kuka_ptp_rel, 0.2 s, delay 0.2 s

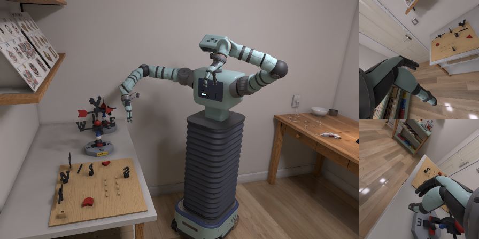R joints 62 85 -68 97 129 -54 -18, 484 -335 191, -8 1 -100, 66 75 -5, 29, tips 13 18 105, 18 60 105, 3 60 105. L joints 117 81 -69 116 130 -109 98, 422 199 502, 0 0 -100, -100 0 0, 81, tips 13 10 103, 18 -89 104, 3 -90 105. Torso joints 297. Base. Camera 1602 923 807, -74 -57 -34, -62 78 4

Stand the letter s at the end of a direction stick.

R: PTP_REL {A1 -0.18, A2 -5.87, A3 -0.01, A4 -0.91, A5 -2.19, A6 -0.72, A7 -3.02}
R: GRIP(29.4)
